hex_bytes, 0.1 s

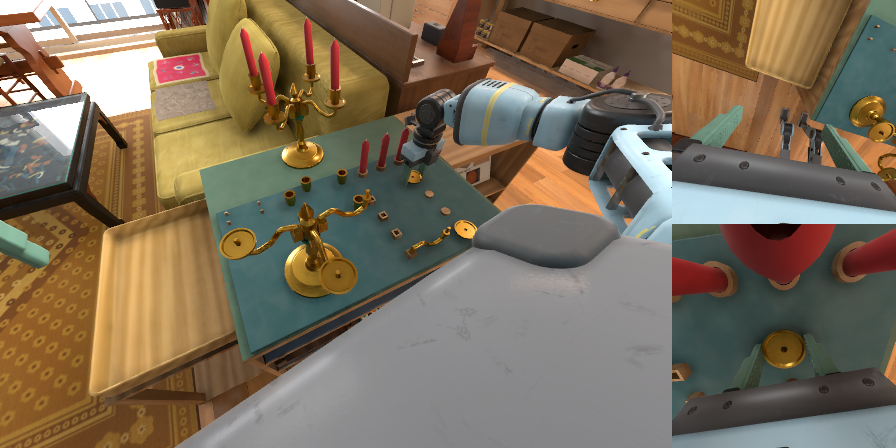R 229 509 547, -1 100 0, 84 1 54, 55. L -370 228 94, 0 100 0, 85 0 53, 110. Base. Head -32 54. Camera 534, 0 81 59, 100 0 0

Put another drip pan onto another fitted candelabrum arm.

8047FE775800800800983800800800800800800000800800800800800
